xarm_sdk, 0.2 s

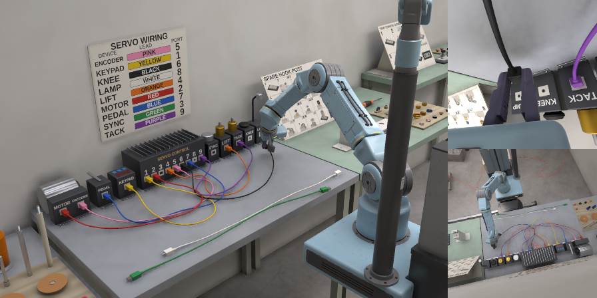R 726 -185 849, 39 -18 -90, 41 91 -1, 16. Base. Camera -606 1180 1705, 69 -59 -41, -66 -75 -3
arm.set_servo_cartesian([726.1, -185.4, 849.2, -179.4, 25.3, 156.2])
arm.set_gripper_position(184)
base.move(0.0, 0.0, 0.0)

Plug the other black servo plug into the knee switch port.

arm.set_servo_cartesian([742.4, -190.7, 855.0, -179.9, 25.6, 169.4])
arm.set_gripper_position(0)
base.move(0.0, 0.1, 0.0)
